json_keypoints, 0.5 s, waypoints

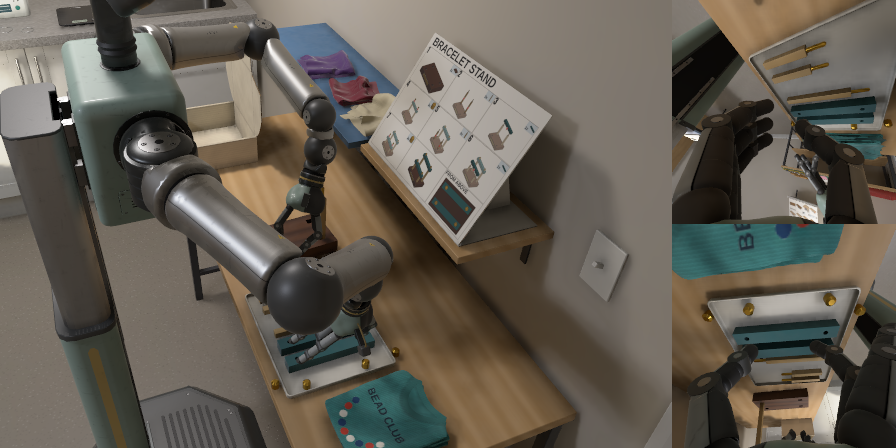R 374 -309 116, 0 27 -96, -100 1 1, 60, tips 0 -40 145, 23 102 130, 0 38 146, -23 103 129. L 362 -41 169, -41 -34 -84, 83 -51 -20, 25, tips 0 22 145, 23 -20 147, 0 -20 147, -23 -20 147. Base. Camera -17 -1105 1113, 33 72 -61, 92 -39 3
{"right": {"points": [374.3, -342.2, 231.4, 414.0, -309.7, 115.8, 333.8, -308.9, 116.2], "thumb": [0.0, -40.0, 144.7], "index": [23.0, 101.5, 130.2], "middle": [0.0, 37.9, 146.4], "ring": [-23.0, 102.6, 129.1]}, "left": {"points": [411.6, -0.4, 269.9, 380.5, -52.7, 164.1, 343.2, -29.7, 173.2], "thumb": [0.0, 22.0, 145.0], "index": [23.0, -20.4, 146.7], "middle": [0.0, -20.4, 146.6], "ring": [-23.0, -20.0, 146.6]}, "base": [0.0, 0.0, 0.000]}

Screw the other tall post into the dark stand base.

{"right": {"points": [374.3, -342.0, 231.4, 414.2, -309.5, 115.8, 333.7, -308.7, 116.3], "thumb": [0.0, -39.6, 145.3], "index": [23.0, 102.9, 128.8], "middle": [0.0, 38.3, 146.5], "ring": [-23.0, 102.5, 129.2]}, "left": {"points": [396.5, -75.3, 248.6, 378.6, -113.1, 133.9, 355.9, -74.5, 133.5], "thumb": [0.0, 22.2, 145.3], "index": [23.0, -20.7, 146.8], "middle": [0.0, -20.1, 146.7], "ring": [-23.0, -20.4, 146.8]}}
